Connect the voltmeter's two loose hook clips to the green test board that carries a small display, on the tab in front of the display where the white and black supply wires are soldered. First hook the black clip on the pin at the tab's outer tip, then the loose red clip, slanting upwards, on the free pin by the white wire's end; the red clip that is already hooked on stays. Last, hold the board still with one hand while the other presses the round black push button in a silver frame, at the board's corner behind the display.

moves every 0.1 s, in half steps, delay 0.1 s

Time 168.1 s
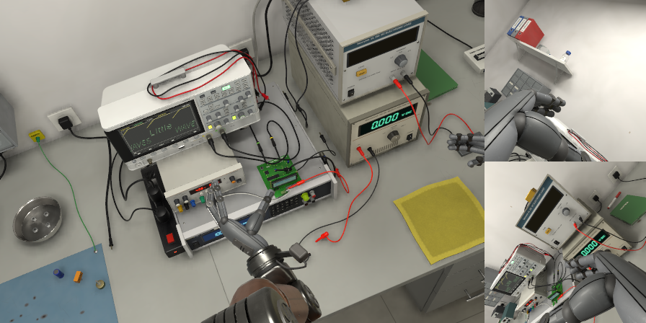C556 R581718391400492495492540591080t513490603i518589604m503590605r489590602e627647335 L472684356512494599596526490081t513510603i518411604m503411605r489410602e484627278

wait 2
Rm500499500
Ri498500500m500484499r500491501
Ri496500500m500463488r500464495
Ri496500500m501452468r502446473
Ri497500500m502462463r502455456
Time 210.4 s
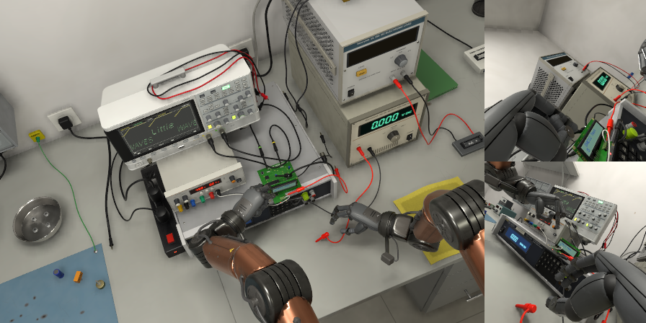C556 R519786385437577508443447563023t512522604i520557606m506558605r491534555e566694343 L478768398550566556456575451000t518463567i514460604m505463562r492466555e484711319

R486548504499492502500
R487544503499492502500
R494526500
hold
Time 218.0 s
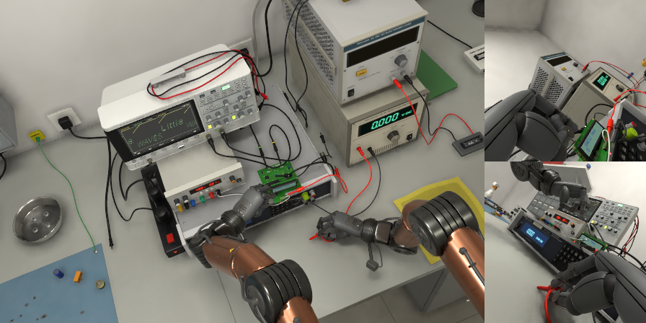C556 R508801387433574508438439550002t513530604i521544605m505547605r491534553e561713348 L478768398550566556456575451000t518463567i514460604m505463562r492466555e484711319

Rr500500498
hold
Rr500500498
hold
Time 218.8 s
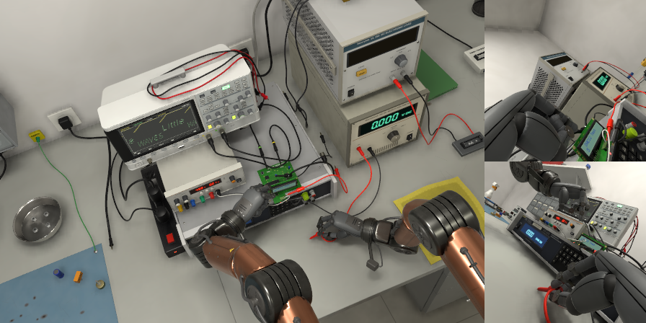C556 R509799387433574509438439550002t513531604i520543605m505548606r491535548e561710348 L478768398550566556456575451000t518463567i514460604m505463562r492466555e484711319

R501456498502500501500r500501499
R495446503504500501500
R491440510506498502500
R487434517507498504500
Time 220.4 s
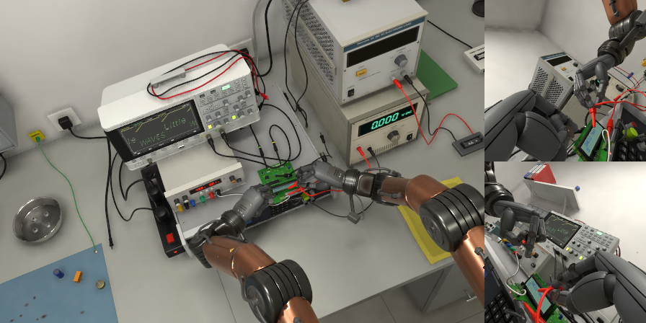C556 R497768408428567518442428538001t513532604i519543605m505548606r491536547e564700345 L478768398550566556456575451000t518463567i514460604m505463562r492466555e484711319

hold
hold
R498502499501498502500
R498504499505496505500
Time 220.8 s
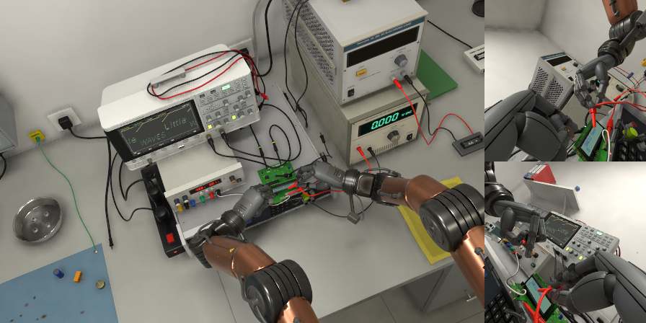C556 R497768408427566518443427537001t514532604i520543605m504547606r491536547e564701345 L478768398550566556456575451000t518463567i514460604m505463562r492466555e484711319

R499508498507494506500
R499510498506492508500
R499512498506492510500
R496512499506492510500
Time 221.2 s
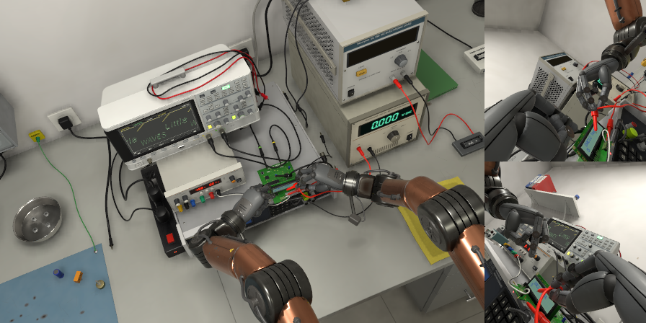C556 R497771408423561517445422531001t514532604i520543605m504547606r491536547e564706348 L478768398550566556456575451000t518463567i514460604m505463562r492466555e484711319

R496508499504492507500
R499506498503494505500
hold
R501500498502500501500
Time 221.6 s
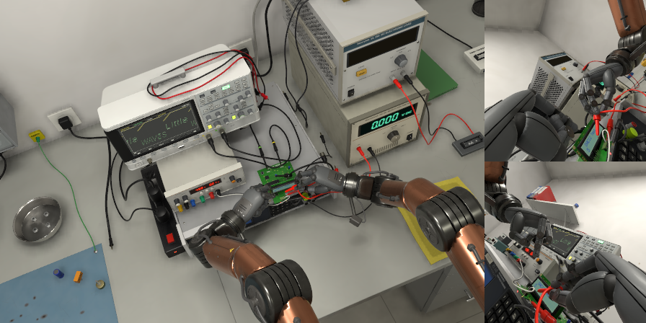C556 R496772407420558515447419527001t514532604i520543605m504547606r491536547e564710349 L478768398550566556456575451000t518463567i514460604m505463562r492466555e484711319

hold
hold
R500500500
R501502498
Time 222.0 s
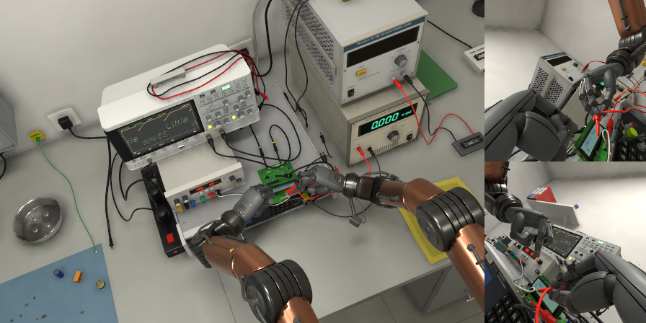C556 R496772407420557515447419526001t514532604i520543605m504547606r491536547e564710349 L478768398550566556456575451000t518463567i514460604m505463562r492466555e484711319

R501504498
R501506498
R501506498
R500506500
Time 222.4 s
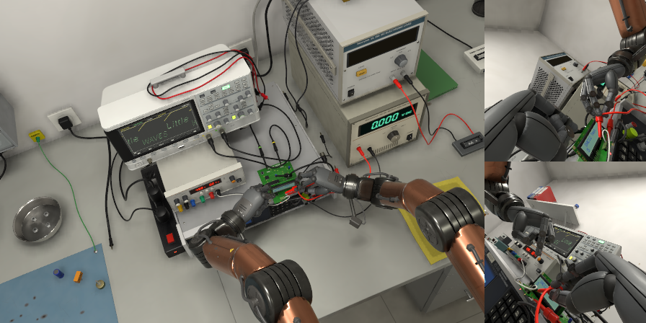C556 R496773407420558515447419527001t514532604i520543605m504547606r491536547e564711349 L478768398550566556456575451000t518463567i514460604m505463562r492466555e484711319

R500506500
R500506500
R500504500
R501502498
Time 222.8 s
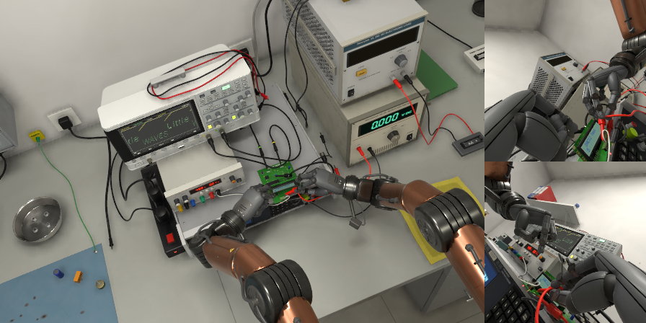C556 R496775407420558515447419527001t514532604i520543605m504547606r491536547e564712350 L478768398550566556456575451000t518463567i514460604m505463562r492466555e484711319

hold
hold
hold
hold
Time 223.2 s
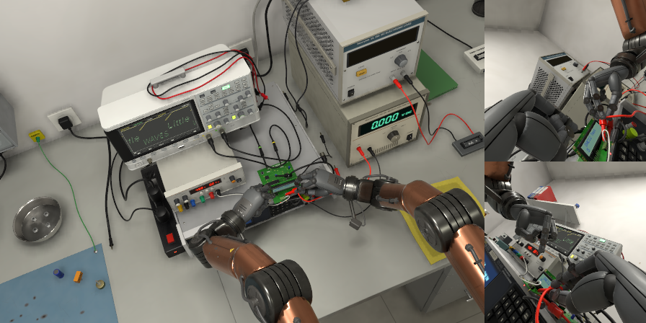C556 R496775407420558515447419527001t514532604i520543605m504547606r491536547e564712350 L478768398550566556456575451000t518463567i514460604m505463562r492466555e484711319

hold
R500502500
hold
R502504501
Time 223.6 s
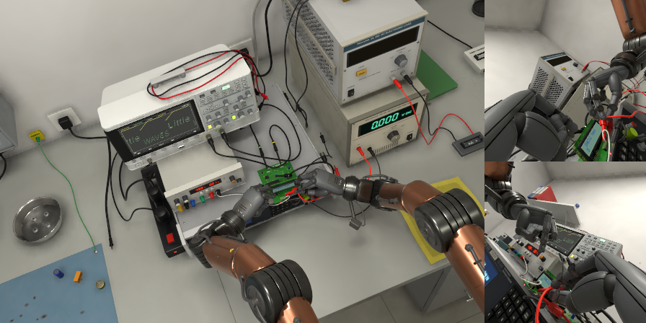C556 R496775407420558515447419527001t514532604i520543605m504547606r491536547e564713350 L478768398550566556456575451000t518463567i514460604m505463562r492466555e484711319

R500504500
hold
R501500498
hold
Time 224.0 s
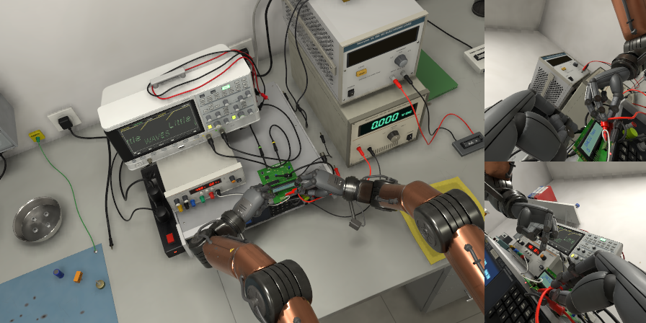C556 R496776407420558515447419527001t514532604i520543605m504547606r491536547e564713350 L478768398550566556456575451000t518463567i514460604m505463562r492466555e484711319

hold
R500496500502496501500
R500492500504494501500
R502490501508492502500
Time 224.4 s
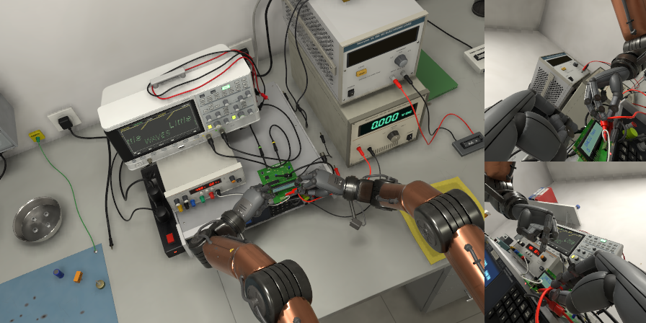C556 R496775407419557514447419525001t514532604i520543605m504547606r491536547e564713350 L478768398550566556456575451000t518463567i514460604m505463562r492466555e484711319

R502488501510490503500
R499490502512490501500
R499492502512490501500
R502494501512488503500
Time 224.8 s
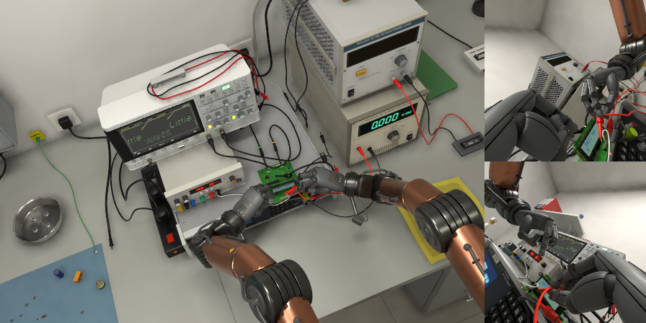C556 R496773407418555513447417515001t514532604i520543605m504547606r491536547e565715351 L478768398550566556456575451000t518463567i514460604m505463562r492466555e484711319

R502494501512488503500
R500494500510490503500
R500496500508494502500
R500498500
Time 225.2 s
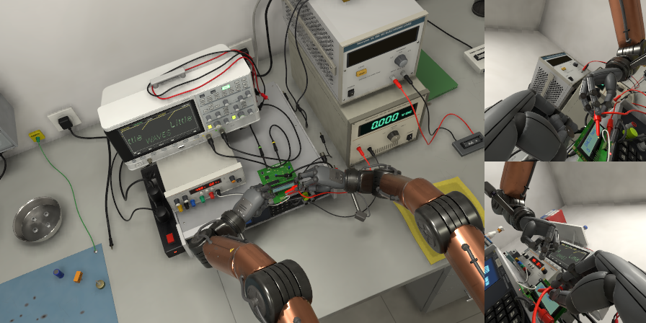C556 R496772407415552511448415503001t514532604i520543605m504547606r491536547e565719352 L478768398550566556456575451000t518463567i514460604m505463562r492466555e484711319

hold
hold
hold
R500500500
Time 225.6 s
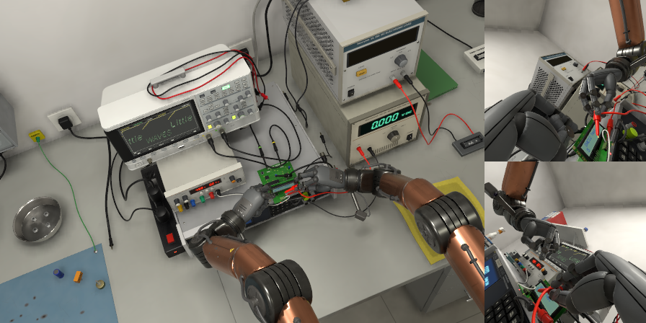C556 R496772407415552511448415503001t514532604i520543605m504547606r491536547e565719352 L478768398550566556456575451000t518463567i514460604m505463562r492466555e484711319

R500504500
R500506500
R500506500
R500506500
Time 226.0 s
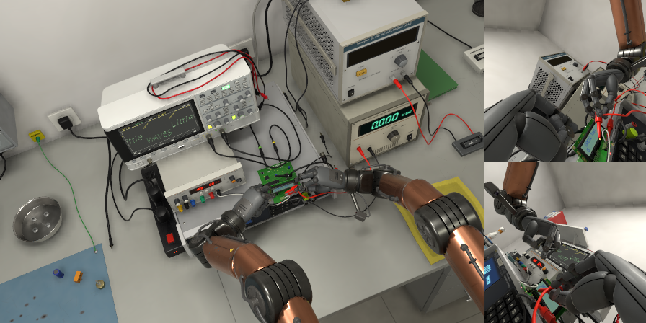C556 R496773408415552511448415503001t514532604i520543605m504547606r491536547e565721352 L478768398550566556456575451000t518463567i514460604m505463562r492466555e484711319

R501508498
R501508498
R501508498
hold
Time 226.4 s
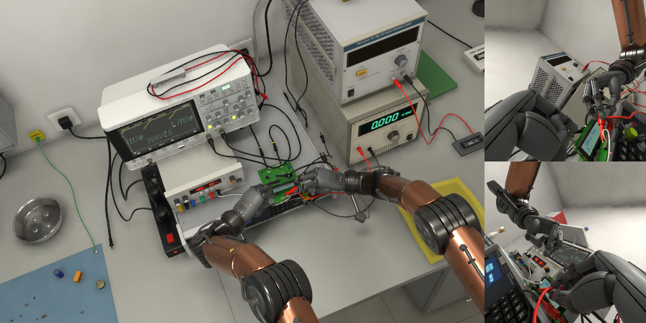C556 R496775408415552511448415503001t514532604i520543605m504547606r491536547e565722352 L478768398550566556456575451000t518463567i514460604m505463562r492466555e484711319

R500502500
hold
hold
R500500500
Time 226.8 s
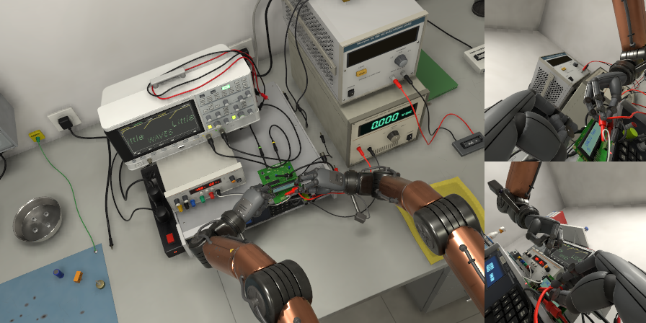C556 R496775408415552511448415503000t514532604i520543606m504547606r491536547e565722352 L478768398550566556456575451000t518463567i514460604m505463562r492466555e484711319

hold
hold
hold
hold
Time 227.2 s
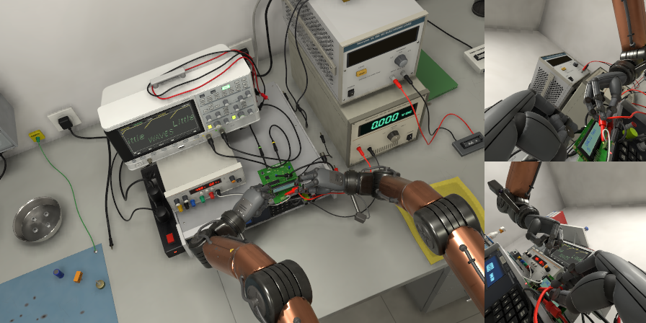C556 R496775408415552511448415503000t514532604i520543606m504547606r491536547e565722352 L478768398550566556456575451000t518463567i514460604m505463562r492466555e484711319

hold
R501498498501500496500t501521491i497489495m500488494
R498498499503500488500m500487493
R496496499502500484500
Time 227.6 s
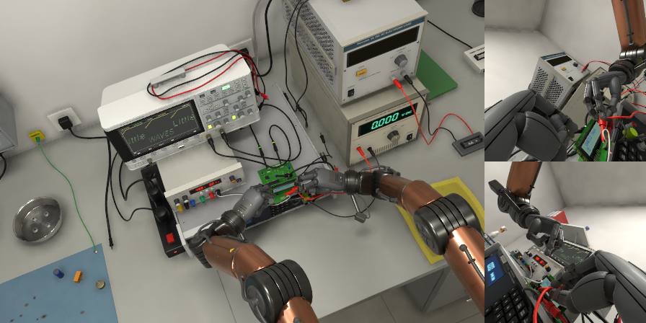C556 R496775407416554511446416503000t514532604i520543605m503546606r491536547e565722352 L478768398550566556456575451000t518463567i514460604m505463562r492466555e484711319

R494496498503500482500
R494496498503498482500
R494496498503500482500
R496496499502500484500
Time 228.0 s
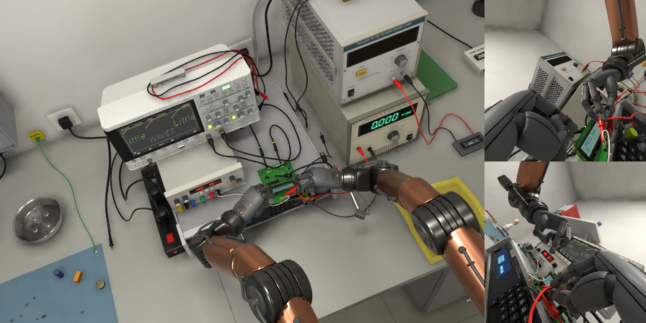C556 R495775407424564512436424501000t514532604i521543605m501544605r491536547e563717350 L478768398550566556456575451000t518463567i514460604m505463562r492466555e484711319

R498498499503500490500
hold
hold
L507504504
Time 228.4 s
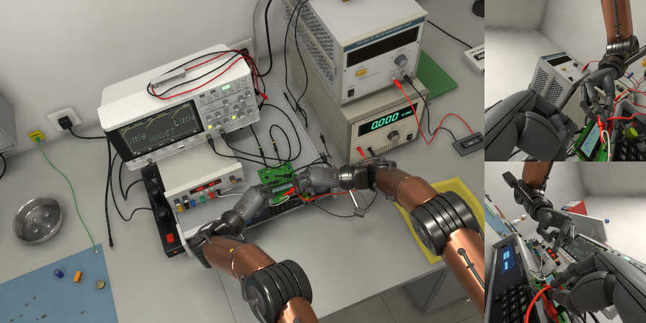C556 R495775407428568513431427500000t514532604i521543605m501544605r491536547e562714349 L478768398550566556456575451000t518463567i514460604m505463562r492466555e484711319

Rt501520491m503491495 L512510510
Rt501519492i496491496m503492496 L518514518
Rt500518493 L523518521
Ri497491496 L526520520
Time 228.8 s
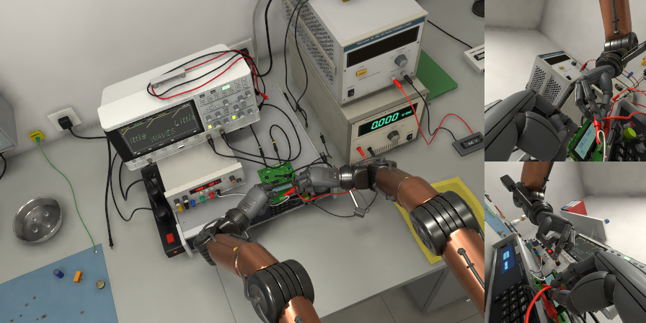C556 R495775407428568513431427500000t515532604i520544606m503545605r491536547e562714349 L481770401550566556456575451000t518463567i514460604m505463562r492466555e485713320

Rt500517493 L522520519
L515518515
L510516509
L507512506
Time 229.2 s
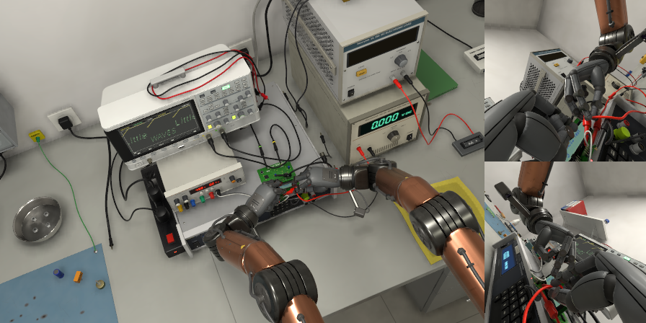C556 R495775407428568513431427500000t516533604i521544606m504545606r491536547e562714349 L485775405550566556456575451000t518463567i514460604m505463562r492466555e487717322

L503508503
hold
hold
hold
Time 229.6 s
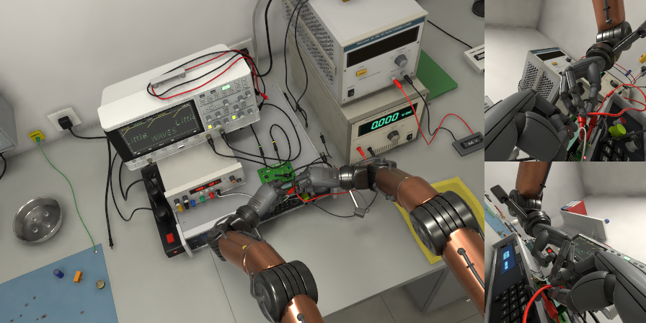C556 R495775407428568513431427500000t516533604i521544606m504545606r491536547e562714349 L486776405550566556456575451000t518463567i514460604m505463562r492466555e487719322

L499500502
L499504504
L498506501
L498506499
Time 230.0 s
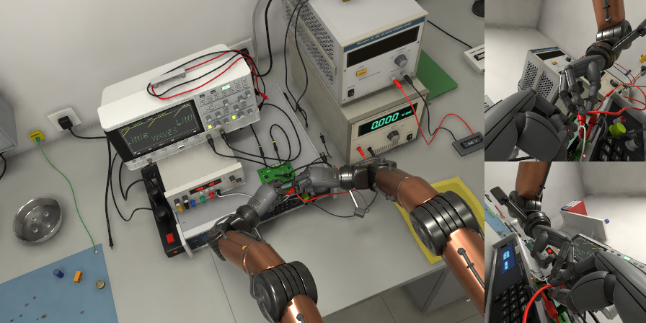C556 R495775407428568513431427500000t516533604i521544606m504545606r491536547e562714349 L485777406550566556456575451000t518463567i514460604m505463562r492466555e486720322

L500504500
L502504501
L501504498
L501506498
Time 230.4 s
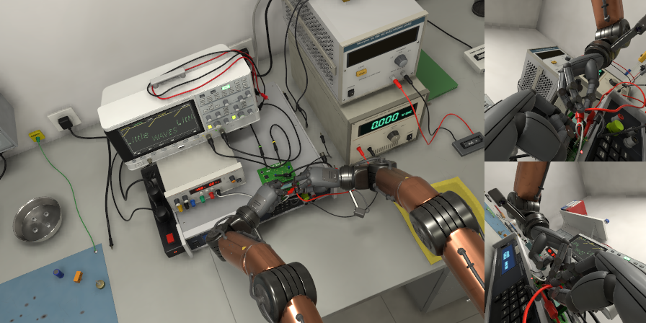C556 R495775407428568513431427500000t516533604i521544606m504545606r491536547e562714349 L485778406550566556456575451000t518463567i514460605m505463562r492466555e486721322

L501506498
L502508499i500501500
hold
L502506501
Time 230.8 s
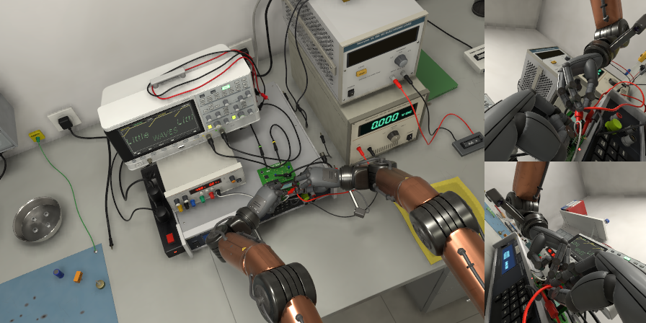C556 R495775407428568513431427500000t516532604i521544606m504545605r491536547e562714349 L485779406550565557456576451000t518463567i514458605m505463562r492466555e486722322

Li500503499
hold
hold
L502506499i501503499
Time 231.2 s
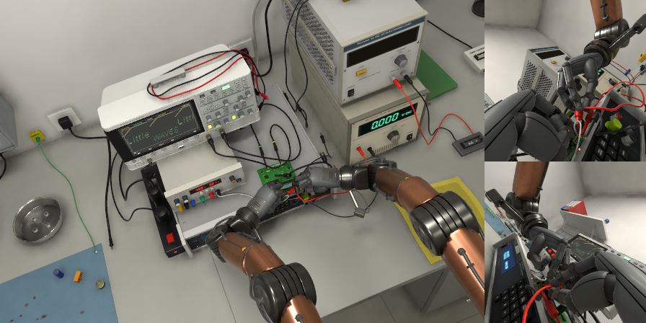C556 R495775407428568513431427500000t516532604i521544606m504545605r491536547e562714349 L485779406550565557456576451000t518463567i514459605m505463562r492466555e486722322

L502510499
L502510499
L502512499
L503514497i500503499
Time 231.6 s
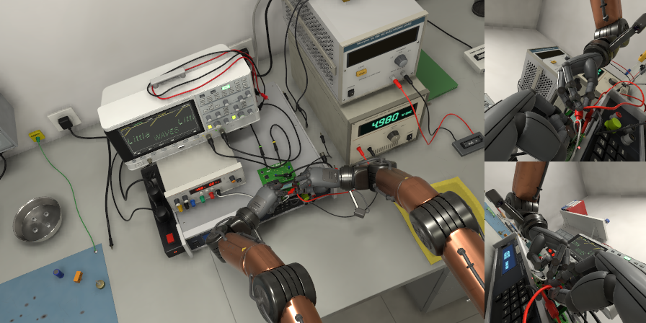C556 R495775407428568513431428500000t516532604i521544606m504544605r491536547e562714349 L485779406550565557456576451000t518463567i515458605m505463562r492466555e486722322

L503516497
hold
L504514499i501505498
Li501506498
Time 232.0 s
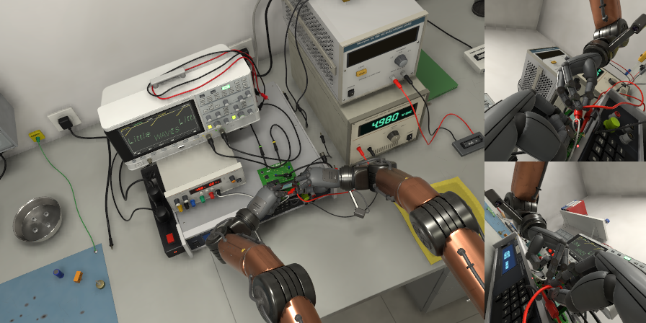C556 R495775407428568513431428500000t516532605i521544606m504544605r491536547e562714349 L485779405550565557457576452000t518463567i514457605m505463562r492466555e486722322

hold
Li501507498
L504510499
L502506499i501508497
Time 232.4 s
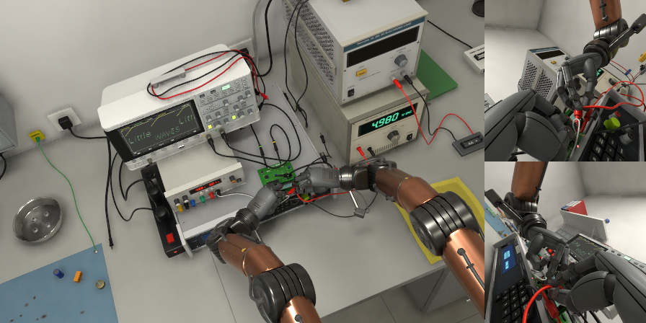C556 R495775407428568513431428500000t516532605i521544606m504544605r491536547e562714349 L485779405550565557457576452000t518463567i514457605m505463562r492466555e486722322

L501498498
L499490498
L491486493498498499500i501508497
L482488491500494500500
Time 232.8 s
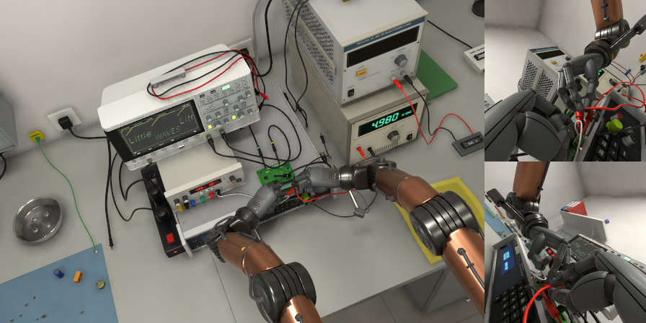C556 R495775407428568513431427499000t516532604i521544606m504544605r491536547e562714349 L485778405550566556457575451000t518463567i515462604m505463562r492466555e486721322

L476492491500490500500
L474500490500488500500i500499500
L479508494500490500500i500497501
L488514497i499495502
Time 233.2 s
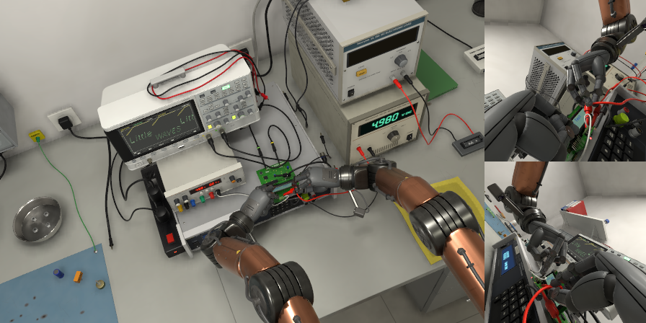C556 R495775407428568513431427500000t516532604i521544606m504544605r491536547e562714349 L479777404546566560460576448000t518463567i515465603m505463562r492466555e485718321

L496516499i499497501
L498512499i499498501
hold
L501502498
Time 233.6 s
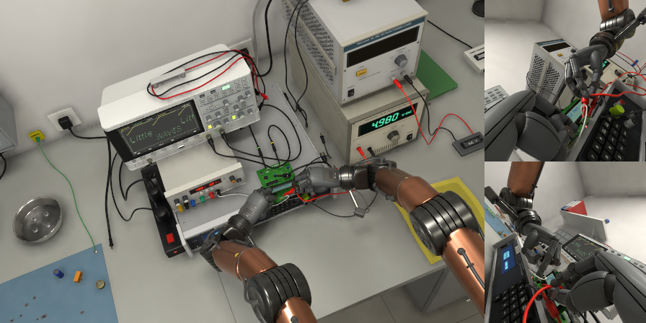C556 R495775407428568513431427500000t516532604i521544606m504544605r491536547e562714349 L478780403545566560461575447000t518463567i515461604m505463562r492466555e484720321

hold
hold
hold
L500500500
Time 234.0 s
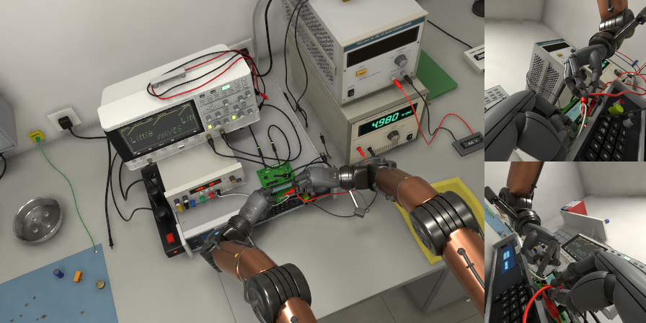C556 R495775407428568513431427500000t516532604i521544606m504544605r491536547e562714349 L478780403545566560461575447000t518463567i514460605m505463562r492466555e484720321

L500502500
L500506500
L500506500
L500506500
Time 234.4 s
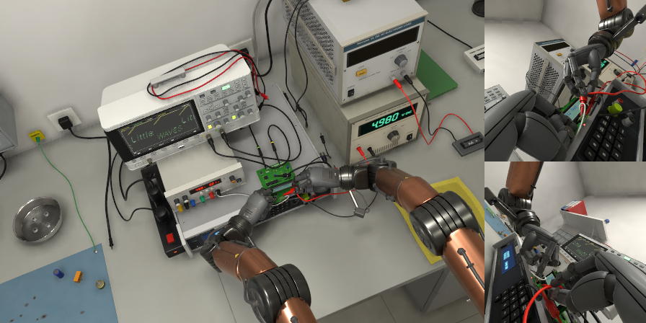C556 R495775407428568513431427500000t516532604i521544606m504544605r491536547e562714349 L478781403545566560461576447000t518463567i514460605m505463562r492466555e484721321

L501508498
L501508498
L500508500
hold
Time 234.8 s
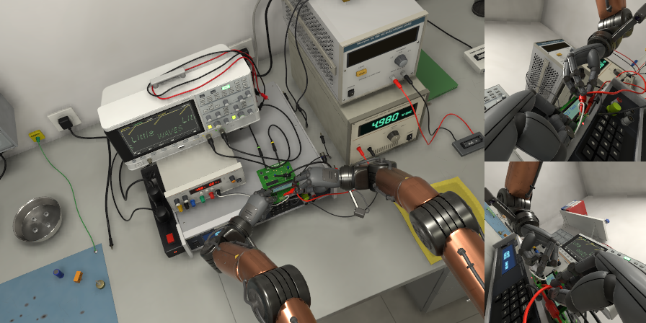C556 R495775407428568513431428500000t516532604i521544606m504544605r491536547e562714349 L478782403545565561461576448000t518463567i514458605m505463562r492466555e483721321

hold
Rt498515494i497492497m501493496
R500498500t498506497i499499499m501500498r500499503 Li501503499
Rt497495500i499508500m501508500r500500506
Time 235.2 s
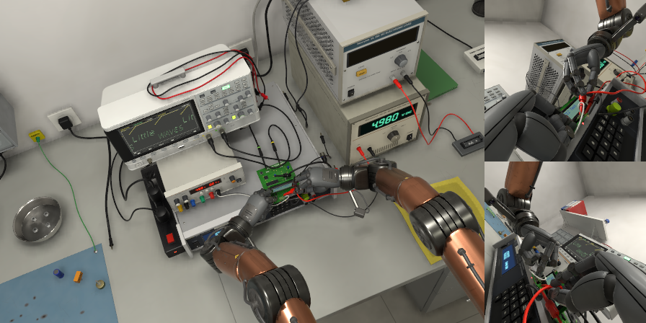C556 R495775407428568513431427500000t516532604i521544606m504545605r491536547e562714349 L478782403546565561461576448000t518463567i514458605m505463562r492466555e483722321

Rt497491500i500510500m501510500r500498508
Rt496490500i500512500m501510500 Li500504499
R500498500t497493500i499508500
Rt499497500i499503500m500502500 Li500505498
